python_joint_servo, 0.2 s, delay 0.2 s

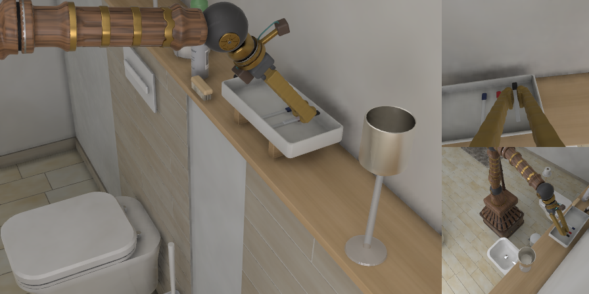R joints 11 12 85 11 44 -18, 955 -131 126, 64 2 -77, 3 -100 1, 8. Camera 218 -1172 934, 37 72 -59, 89 -45 1
arm.servo_j([0.185, 0.210, 1.491, 0.195, 0.770, -0.314])
arm.gripper.move(0.008)

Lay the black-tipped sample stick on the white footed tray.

arm.servo_j([0.180, 0.215, 1.558, 0.222, 0.699, -0.340])
arm.gripper.move(0.009)
